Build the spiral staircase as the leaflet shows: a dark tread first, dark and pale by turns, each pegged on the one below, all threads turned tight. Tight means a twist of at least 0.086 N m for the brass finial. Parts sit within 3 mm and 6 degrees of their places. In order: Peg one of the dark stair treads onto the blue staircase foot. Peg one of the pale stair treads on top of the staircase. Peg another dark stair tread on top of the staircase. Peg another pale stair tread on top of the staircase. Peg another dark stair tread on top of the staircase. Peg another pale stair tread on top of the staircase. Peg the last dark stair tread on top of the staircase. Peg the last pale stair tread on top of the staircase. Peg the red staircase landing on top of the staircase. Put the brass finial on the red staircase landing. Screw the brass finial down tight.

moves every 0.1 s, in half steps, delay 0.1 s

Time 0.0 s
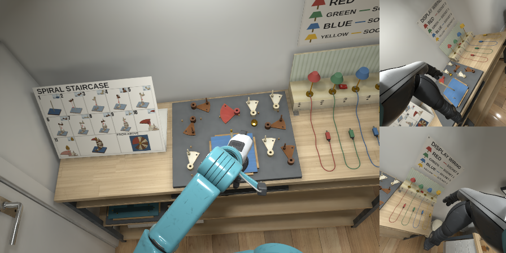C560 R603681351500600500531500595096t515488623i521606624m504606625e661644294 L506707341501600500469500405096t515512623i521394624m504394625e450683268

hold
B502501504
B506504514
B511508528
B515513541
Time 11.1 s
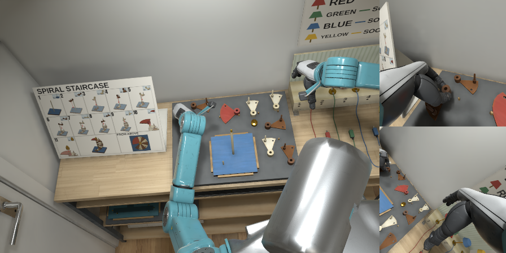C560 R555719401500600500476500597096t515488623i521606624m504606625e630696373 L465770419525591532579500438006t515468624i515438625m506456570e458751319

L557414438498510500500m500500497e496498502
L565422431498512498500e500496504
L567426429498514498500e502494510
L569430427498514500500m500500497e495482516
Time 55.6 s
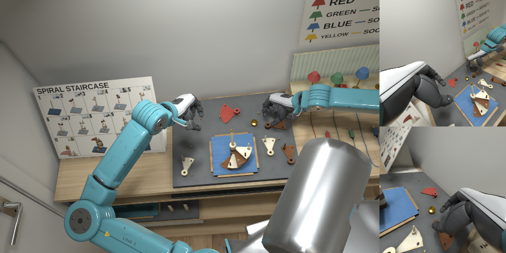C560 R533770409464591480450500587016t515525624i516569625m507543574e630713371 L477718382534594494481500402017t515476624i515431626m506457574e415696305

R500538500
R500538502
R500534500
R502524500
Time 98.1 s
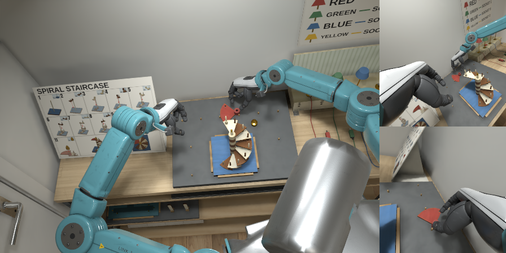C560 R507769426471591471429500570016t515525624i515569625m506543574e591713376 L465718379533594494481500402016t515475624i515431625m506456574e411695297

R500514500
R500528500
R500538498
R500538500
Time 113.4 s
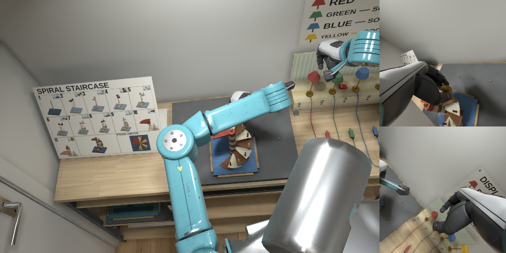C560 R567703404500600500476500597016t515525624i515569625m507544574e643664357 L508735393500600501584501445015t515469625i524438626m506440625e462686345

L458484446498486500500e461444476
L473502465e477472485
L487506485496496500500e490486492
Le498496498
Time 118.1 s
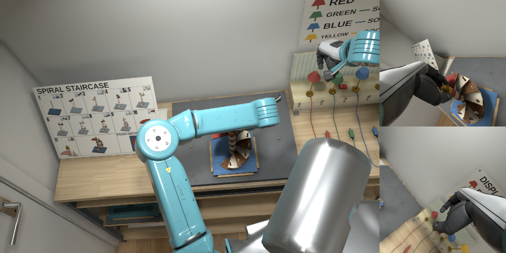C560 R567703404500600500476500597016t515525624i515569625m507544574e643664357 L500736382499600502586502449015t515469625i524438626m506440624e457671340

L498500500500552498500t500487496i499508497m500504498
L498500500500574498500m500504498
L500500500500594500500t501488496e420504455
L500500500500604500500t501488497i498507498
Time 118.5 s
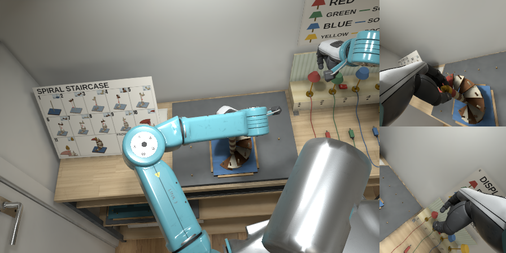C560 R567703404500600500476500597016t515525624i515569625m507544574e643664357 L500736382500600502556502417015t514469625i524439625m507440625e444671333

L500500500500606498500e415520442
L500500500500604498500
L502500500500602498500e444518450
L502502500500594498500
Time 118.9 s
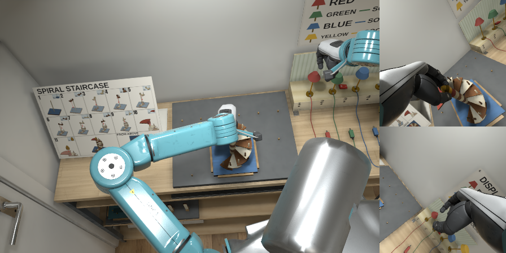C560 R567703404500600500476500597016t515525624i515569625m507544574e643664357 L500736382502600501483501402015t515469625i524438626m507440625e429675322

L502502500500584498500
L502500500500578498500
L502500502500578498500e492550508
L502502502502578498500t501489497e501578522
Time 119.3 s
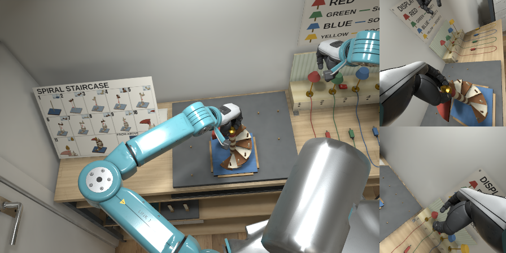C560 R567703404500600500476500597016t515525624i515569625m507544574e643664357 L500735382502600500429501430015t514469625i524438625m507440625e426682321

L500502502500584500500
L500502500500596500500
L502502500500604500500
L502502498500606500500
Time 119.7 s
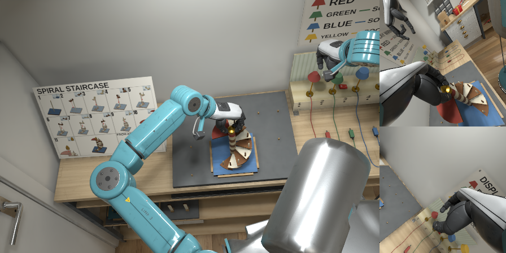C560 R567703404500600500476500597016t515525624i515569625m507544574e643664357 L500736383503600498401502489015t514469625i524438626m507440625e433695330

L502502498500606500500
L502502498500606500500e595494560
L502502498500582502500
L500502500502540502500
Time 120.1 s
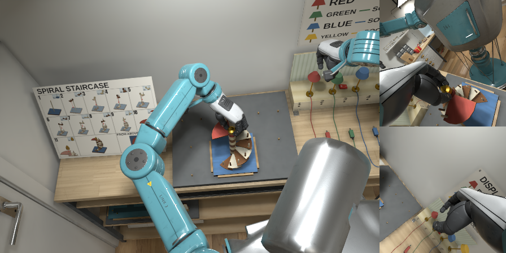C560 R567703404500600500476500597016t515525624i515569625m507544574e643664357 L501736382502600497416504554015t514470625i524439625m507440625e447696340

hold
hold
hold
L498502498502498504500t501494499i500503499m500502500
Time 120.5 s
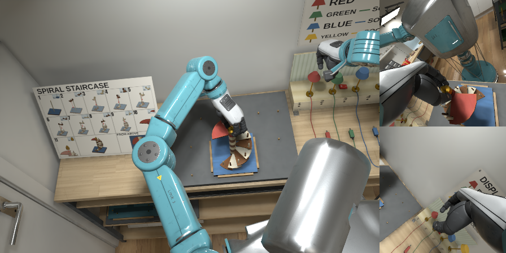C560 R567703404500600500476500597016t515525624i515569625m507544574e643664357 L501736382502600497427503568015t514470625i524439625m507440625e451695342

L496504498504490504500t500499500i500500501m500501500
L494504500504450504500t500501500i500499500m500499500e449496472
L494504500502408502500t500501500i500498500m500498500
L494502498502388500500t501502499i500498499m500498499e405492436
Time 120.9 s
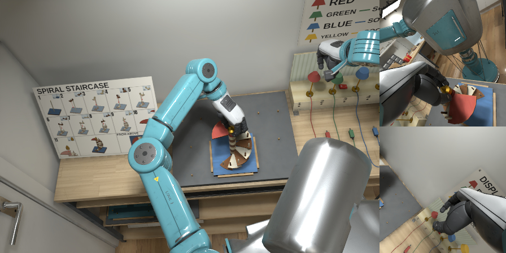C560 R567703404500600500476500597016t515525624i515569625m507544574e643664357 L500736383499600499412499548018t513471625i524438626m507439625e442694337

L496502498502386500500t501503500i500497500m500498500
L500498500502392498500m500499499
L500496500502400498500e454456448
L500498500502406498500e472440459
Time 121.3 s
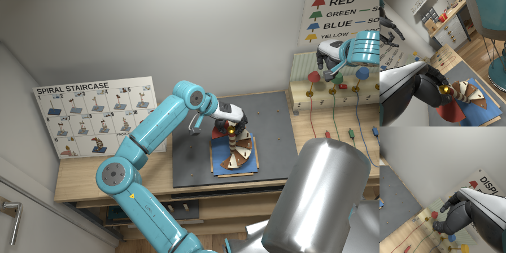C560 R567703404500600500476500597016t515525624i515569625m507544574e643664357 L500736382499600499404498471024t514474625i524435626m507435625e428689324

L500498500502412498500
L502498498502418498500
L502498498502420498500e512450495
L500498500500418498500m500502500
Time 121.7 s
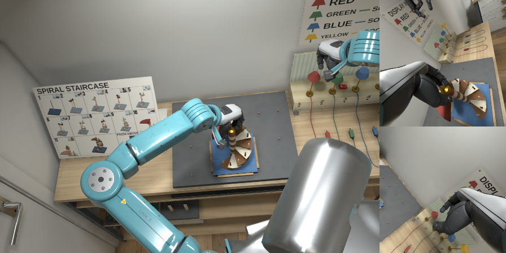C560 R567703404500600500476500597016t515525624i515569625m507544574e643664357 L500736382499600499441499419025t514475625i524435626m507435625e427678321

L502498500500416500500
L502498500500404500500e554470540
L500500500500392500500
L500500502500386500500m500502499e586474556
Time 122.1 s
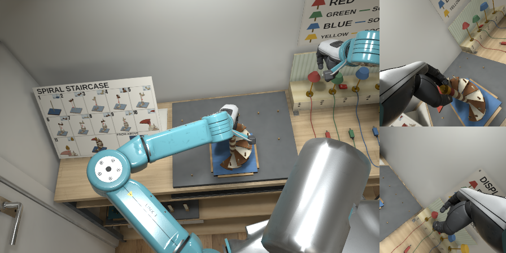C560 R567703404500600500476500597016t515525624i515569625m507544574e643664357 L500736382500600499494499400025t514475625i524435626m507435625e434673325

L502500502500386502500
L500500500500386502500m500499500e596492552
L502500498500392502500t500499500
L502500496498432502500
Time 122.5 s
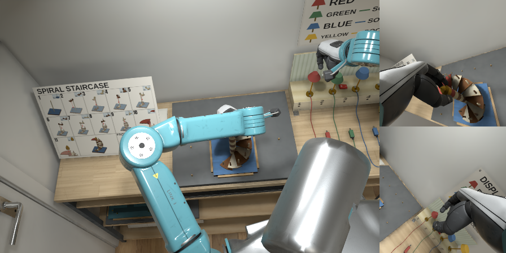C560 R567703404500600500476500597016t515525624i515569625m507544574e643664357 L500736383501600500570500429024t514475625i524435626m507437624e452669337

L502502498498474500500t501498500m500499501
hold
hold
L500500500500502500500t501495500i500504500m500503500
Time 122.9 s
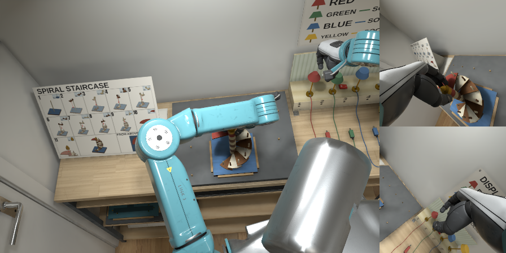C560 R567703404500600500476500597016t515525624i515569625m507544574e643664357 L500736382500600500588500453023t514473625i524435626m507435625e459670340

L500500500500506500500t501493500i500506500m500506500
L500500500500510500500i500506500
L500500500500522500500t500499499i500502499m500506499
L500502500500556500500t500493498i499504499m499502499e457490478
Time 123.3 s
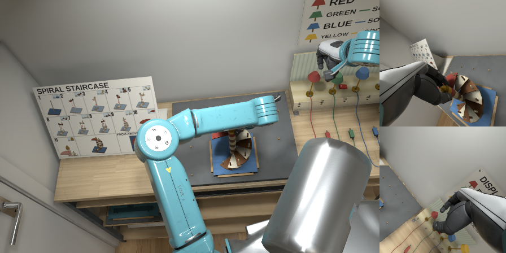C560 R567703404500600500476500597016t515525624i515569625m507544574e643664357 L500736382500600500585500448017t515471626i524438626m507438626e457670339

L500502500498592500500t501489497i499505498m499503498
L502500500498608498500t501485496i499507498m499503498
L502500500500612498500m500504498e410512446
L502500500500612498500t501488497
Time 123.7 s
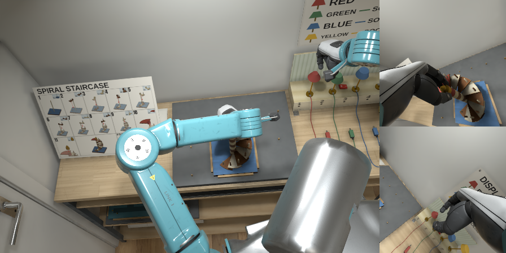C560 R567703404500600500476500597016t515525624i515569625m507544574e643664357 L500736382500600499535499406016t515469625i524438626m506439625e440671330

L502500500500610500500
L500500498500598498500e450518458
L500502498500586498500
L502500500500582498500
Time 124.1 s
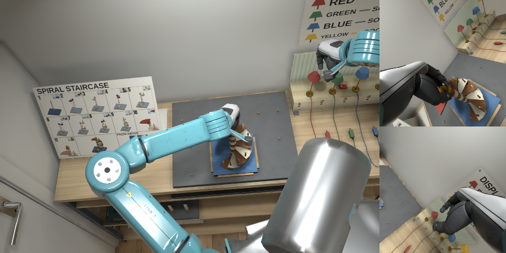C560 R567704404500600500476500597016t515525624i515569625m507544574e643664357 L500736382499600499461499408016t514469625i524438626m506439625e429675321

L502500500500580500500
L500502500500580500500e493560512
L500502500500584500500
L500502498500590500500
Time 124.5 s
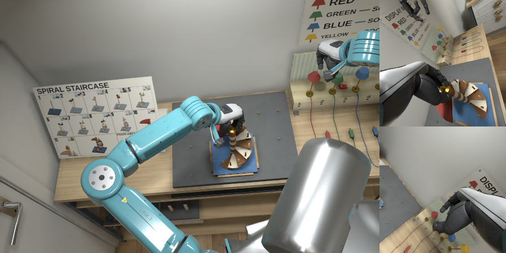C560 R567703404500600500476500597016t515525624i515569625m507544574e643664357 L500736382499600499420499440016t514469625i524438626m506439625e427682322

L502502498500598500500
L502502498500604500500e556530556
L502502498500610500500
L502502498500612500500
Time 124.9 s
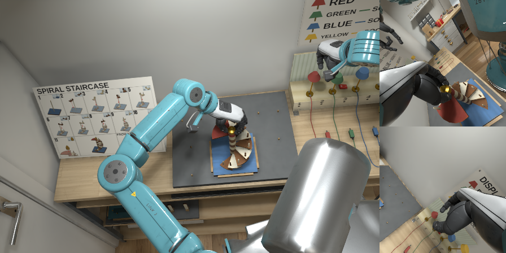C560 R567703404500600500476500597016t515525624i515569625m507544574e643664357 L500736382500600500401500516016t514469625i524438626m506439625e438693334

L500502498500602502500e588502556
L500502498500562502500
L500500498500522502500
L500502498500504502500
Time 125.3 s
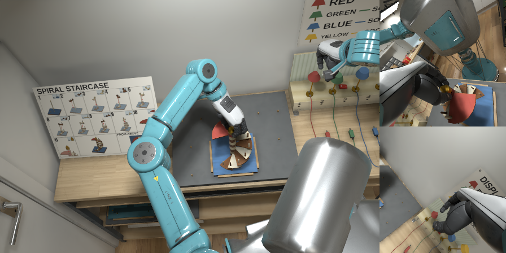C560 R567704404500600500476500597016t515525624i515569625m507544574e643664357 L501736382501600500427501568016t515469625i524439626m506439625e450693341

L500502500
hold
hold
L498502500500498502500t502488497m500503499
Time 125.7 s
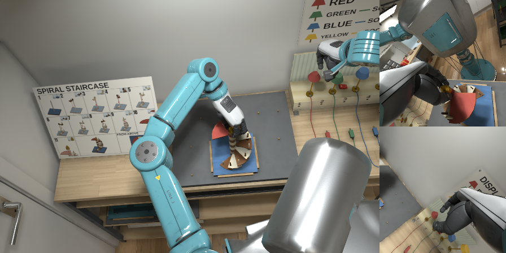C560 R567703404500600500476500597016t515525624i515569625m507544574e643664357 L501736382501600500427501569016t515469625i524439626m506439625e450693342

L496502502500490502500t501495499i499503499m500501499
L496502502500450502500t500501500i500499500m500499500
L498502500502410502500e420494453
L496500498502388500500t500502500i500498500m500499500
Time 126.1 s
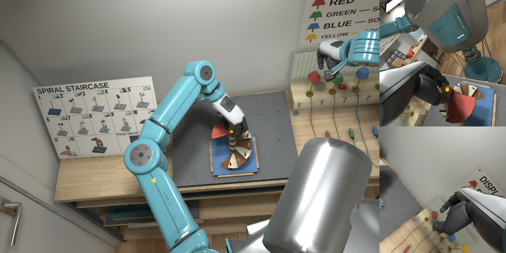C560 R567704404500600500476500597016t515525624i515569625m507544574e643664357 L500736383499600500413500549018t514471625i524438626m507438625e447694340

L498500498500386500500t501502500i500498500m500498500e417478431
L500498500500392498500t501503500i500496500m500497500
L500498500502400498500m500498499e456446446
L500498498502408498500
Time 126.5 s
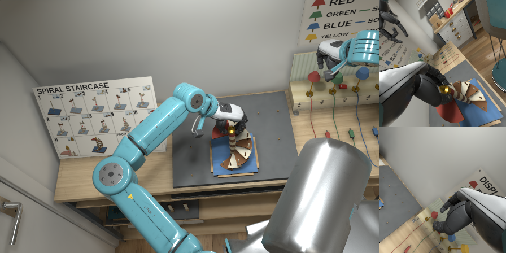C560 R567703404500600500476500597016t515525624i515569625m507544574e643664357 L500737382499600499407499463025t515474625i524434626m507435625e428686324

L500498498502414498500t500500499
L502500498502420498500t500499500
L502498500500420498500i499501500m500500501e518446497
L502498500500420500500t500499500
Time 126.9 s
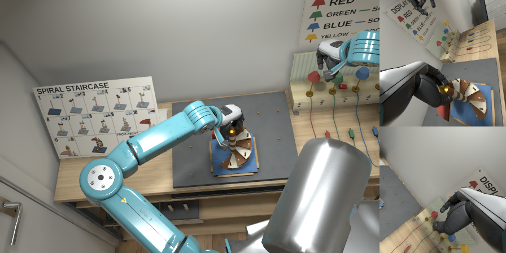C560 R567704404500600500476500597016t515525624i515569625m507544574e643664357 L500737382500600499446499416025t515473625i524433626m507434625e428674321

L500498500500418500500e535462519
L500498500500406500500
L502500502500392500500e572470549
L502500502502386500500
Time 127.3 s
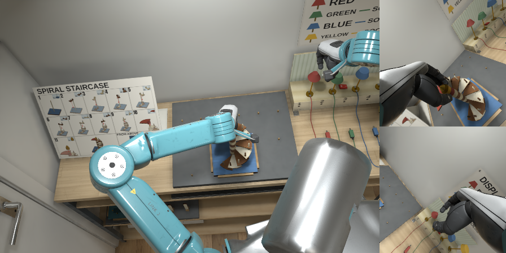C560 R567703404500600500476500597016t515525624i515569625m507544574e643664357 L500736382500600499512499401024t515473625i524434626m507434626e439667327

L500500502500384502500e596480554
L500500500500384502500
L502500500500390502500e592502544
L502502498498428502500
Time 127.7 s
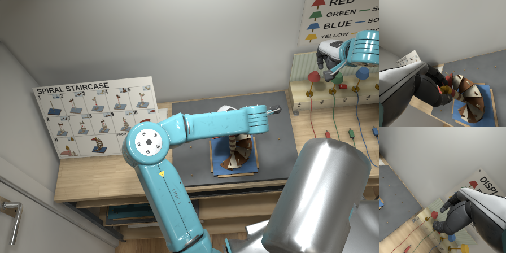C560 R567703404500600500476500597016t515525624i515569625m507544574e643664357 L500736382500600500576500435024t515473625i524434626m507434626e454665336

L502502498498472500500
hold
L500500498500500500500
L500500500
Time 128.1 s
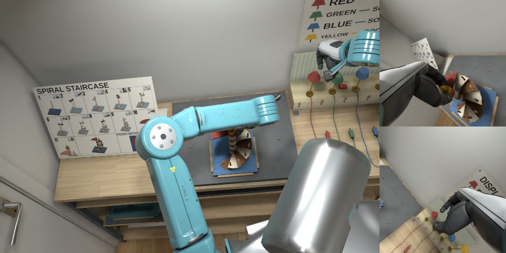C560 R567703404500600500476500597016t515525624i515569625m507544574e643664357 L500736382500600500588500453024t515473625i524434626m507434626e461666339

Lt500497500i500504500m500503500
L500500500500502500500t500494500i500507500m500506500
L500500500500504500500
L500500500500510500500t500499500i500502500m500506500
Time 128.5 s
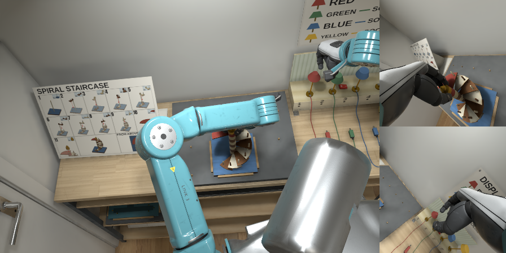C560 R567703404500600500476500597016t515525624i515569625m507544574e643664357 L500736382500600500588500452018t515470625i524437627m507438626e461666339

L500500500500520500500t500497499i500504499m500501499
L500500500500554500500t501493498i499506498m500503498
L502502500498588498500t501488497i499508498m499504498e430492465
L500500498498606498500t501489497i499507498
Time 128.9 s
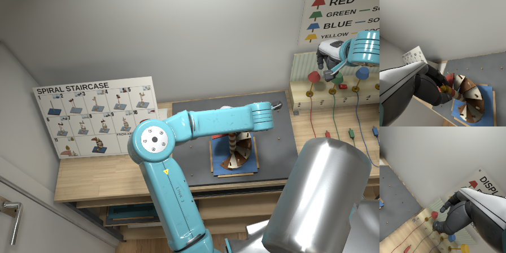C560 R567704404500600500476500597016t515525624i515569625m507544574e643664357 L500736382500600499563500422016t515470625i524438626m507439625e452665335

L500500498500612500500t501489497i499507498
L502500498500612500500t501489497i498508497m500505498e410522446
L500500498500610498500t501489497i498509497
L500500498500598498500e444518456
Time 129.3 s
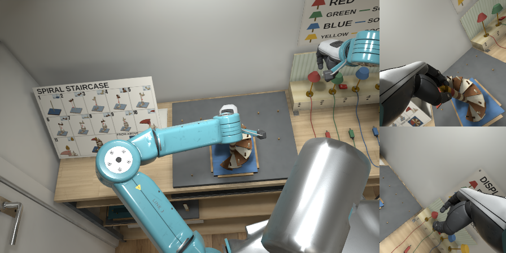C560 R567703404500600500476500597016t515525624i515569625m507544574e643664357 L500736382499600499486499401015t515469624i524439626m506439625e434669324

L500502498498584498500i499508498
L500502500498578500500
L500502502500578498500
L500502502500578498500e482568509
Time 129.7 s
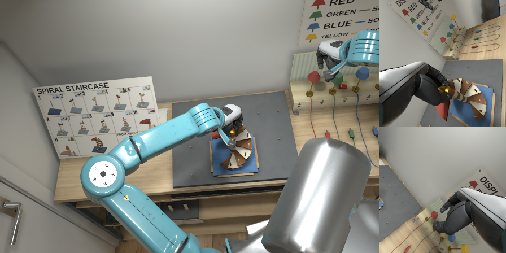C560 R567703404500600500476500597016t515525624i515569625m507544574e643664357 L500736382500600499432499427015t515469625i525439626m506439625e428674320

L500502500500578500500e493580520
L500502500500586500500
L500502500500594500500
L500502500500602500500
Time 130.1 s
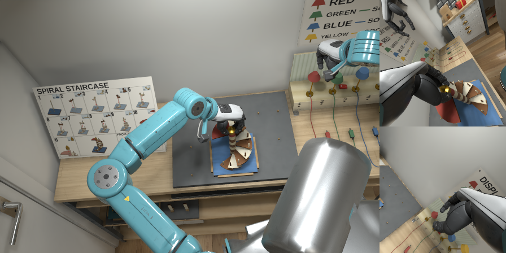C560 R567703404500600500476500597016t515525624i515569625m507544574e643664357 L500736382500600499402500481015t515469625i525439626m506439625e430689327

L500502498500608500500
L500502498500612500500e585514566
L500502500500610502500
L500500500500576502500
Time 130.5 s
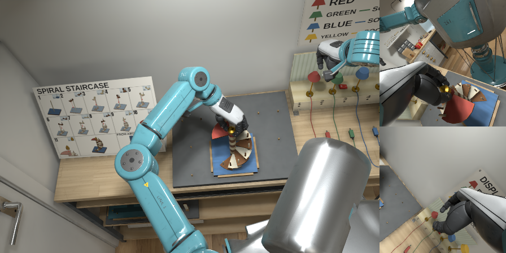C560 R567704404500600500476500597016t515525624i515569625m507544574e643664357 L500736382501600500418501558015t515469625i525439626m506439625e446693340

hold
L498500498502506502500
hold
hold
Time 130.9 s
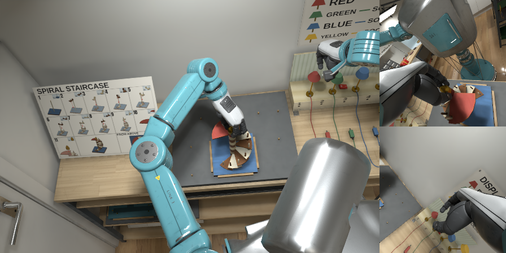C560 R567703404500600500476500597016t515525624i515569625m507544574e643664357 L500736382500600500427500569015t515469625i525440626m506440625e450694342

L498502502500498502500t501490498i498506498m500503499
L498502502500490500500t500496499i499502499m500501499
L498500500500450500500t500501500i500499500m500499500e455496476
L498502500500410500500
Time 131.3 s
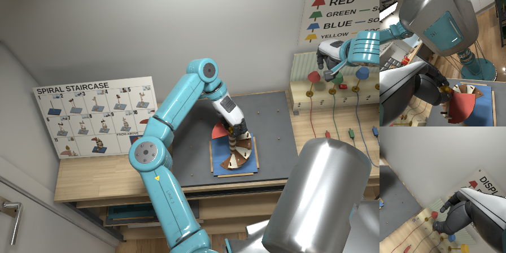C560 R567703404500600500476500597016t515525624i515569625m507544574e643664357 L500736382500600500417500556017t515470625i525438626m506439625e446693339

L498500500500390500500t500502500i500499500m500499500e409488436
L498500500502386500500t501502500i500498500m500498500
L500498500502392500500t501504500i500497500m500497500
L500498498502400498500t500502500i500497500e458446448
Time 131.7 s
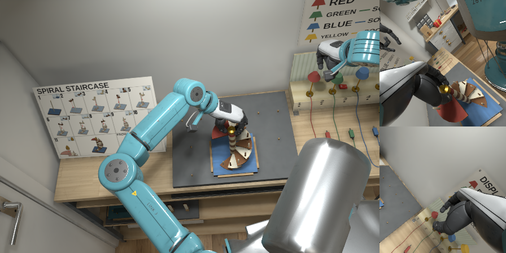C560 R567703404500600500476500597016t515525624i515569625m507544574e643664357 L500737382498600500402498480022t515473625i525436626m506435626e430689327

L502498498502408498500t500501500m500498499
L502498498502416498500m500500499
L502498500500420498500t500499500i500498500
L502498500500420498500i499499499e510470500
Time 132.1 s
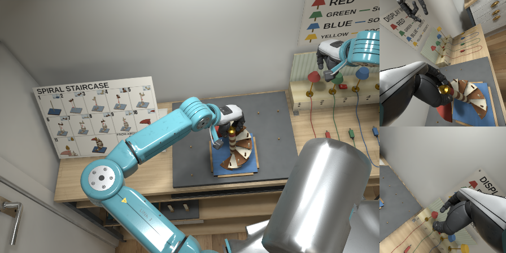C560 R567703404500600500476500597016t515525624i515569625m507544574e643664357 L500737382499600499434499425025t515474625i525434626m506434625e427677321

L502498500500418500500i499500499
L500500500500414500500t500499500m500500501
L502500502502402500500
L502498502502390500500
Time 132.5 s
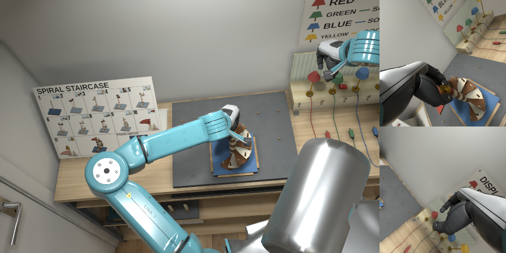C560 R567703404500600500476500597016t515525624i515569625m507544574e643664357 L500737382500600499493499400024t515473625i524434625m506434626e434673326

L502498502502386500500e587478558
L500500500500386500500
L500500500500384502500e596492552
L500502500498392502500
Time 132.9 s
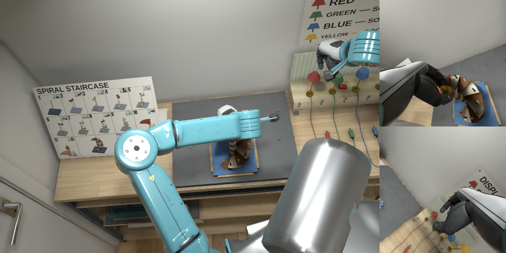C560 R567703404500600500476500597016t515525624i515569625m507544574e643664357 L500736382501600500570500429024t515472625i524434625m506434626e452670337

L502500500498432502500i500501500
hold
L500502498500496500500
hold
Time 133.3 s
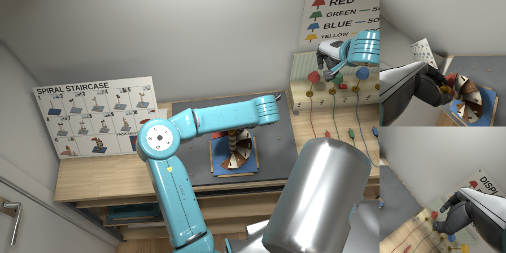C560 R567703404500600500476500597016t515525624i515569625m507544574e643664357 L500736382500600500588500453023t515472625i524434625m506434626e459671340

hold
L500500500500502500500t500496500i500502500m500504500
L500500500500504500500t500494500i500505500m500506500
L498500500500510500500
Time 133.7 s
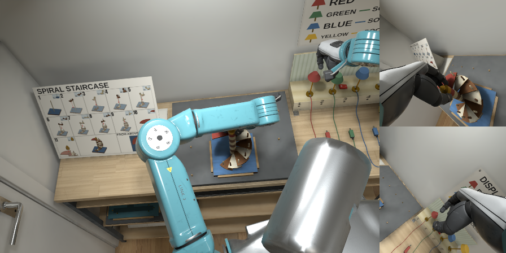C560 R567703404500600500476500597016t515525624i515569625m507544574e643664357 L500736382500600500587500452019t515470625i524436625m506437626e459671340

L500500500500522500500t500499499i500505500m500501499
L500500500500558500500t500495498i500501499m500502498e459488478
L500500500498592500500t500491497i499502499m500504498
L500500498500608498500t501487497i499503499m500506498
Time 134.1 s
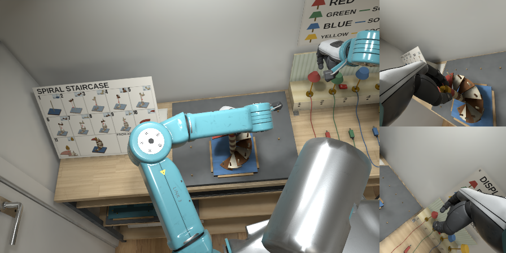C560 R567703404500600500476500597016t515525624i515569625m507544574e643664357 L500737382500600500561500421017t516469624i524438625m506438625e450669336

L500500498500610498500i499504499e408516446
L500498498500612498500t500489497m500506498
L502500500500610500500i499505498
L500500500500598498500e450514456
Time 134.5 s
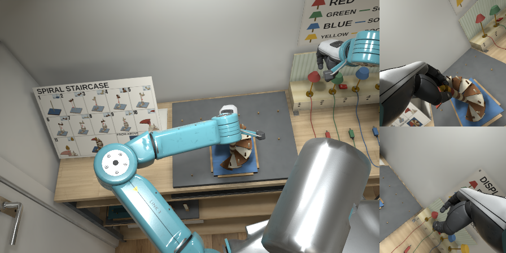C560 R567703404500600500476500597016t515525624i515569625m507544574e643664357 L500737382499600499484499401015t516468624i524438625m506437626e432674325

L500500500500586498500
L500500500500580498500
L500500500500580500500
L500500500500580500500e492554510
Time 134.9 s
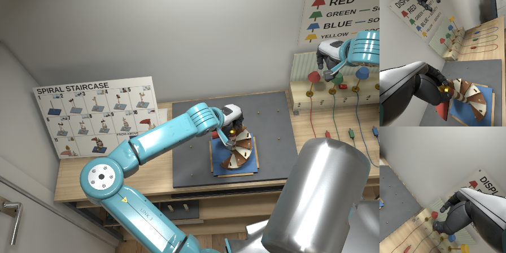C560 R567703404500600500476500597016t515525624i515569625m507544574e643665357 L500737382500600499430499429015t515468624i524438625m506437626e427679321

L500500500500584500500
L500500500500590500500
L502500500500596500500
L502500500500604500500
